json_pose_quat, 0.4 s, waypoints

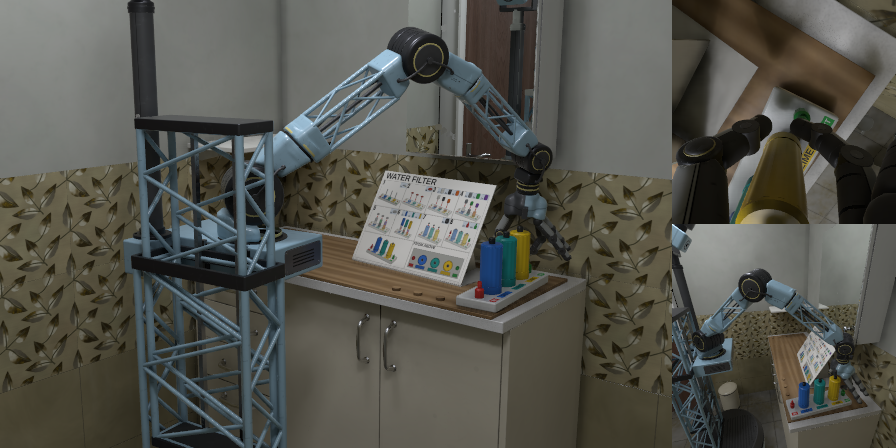R 742 -390 961, 16 13 -98, 35 -94 -7, 19, tips 0 -26 175, 30 124 157, 0 17 177, -30 125 157. Base. Camera -1356 -1178 1493, 81 54 -20, 56 -83 0
{"arm": {"position": [0.742, -0.390, 0.961], "rotation": [0.051, -0.980, -0.172, -0.090], "gripper": 0.019, "thumb": [0.000, -0.026, 0.175], "index": [0.030, 0.124, 0.157], "middle": [0.000, 0.017, 0.177], "ring": [-0.030, 0.125, 0.157]}, "base": [0.000, 0.000, 0.000]}

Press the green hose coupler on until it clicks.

{"arm": {"position": [0.743, -0.389, 0.969], "rotation": [0.060, -0.980, -0.171, -0.086], "gripper": 0.051, "index": [0.030, 0.125, 0.157], "middle": [0.000, 0.049, 0.184], "ring": [-0.030, 0.125, 0.158]}}
